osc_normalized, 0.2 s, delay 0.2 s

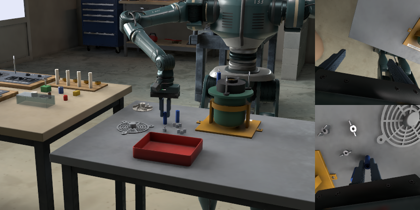R 426 -268 44, -1 0 -100, 3 -100 0, 15. L 299 373 310, 0 0 -100, 0 -100 0, 110. Base. Camera 2080 114 599, -93 -23 -29, -24 97 0

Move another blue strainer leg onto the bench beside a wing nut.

[0.000, 0.000, 0.000, 0.000, 0.000, 0.000, 0.35, 0.000, 0.000, 0.000, 0.000, 0.000, 0.000, -1.00, 0.000, 0.000, 0.000]
